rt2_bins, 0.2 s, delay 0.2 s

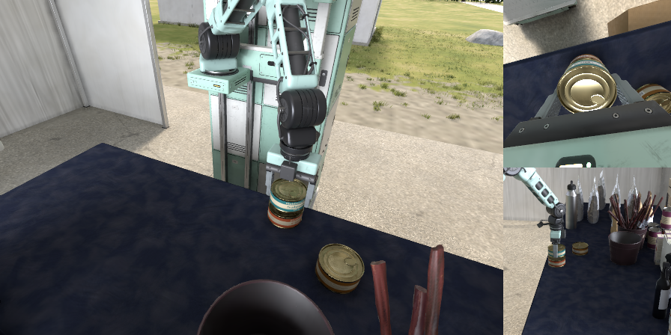R 608 287 71, 0 0 -100, 0 100 0, 86. Camera 1093 390 491, -76 -32 -57, -41 91 4

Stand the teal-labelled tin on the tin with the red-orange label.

0 129 128 123 128 128 128 80
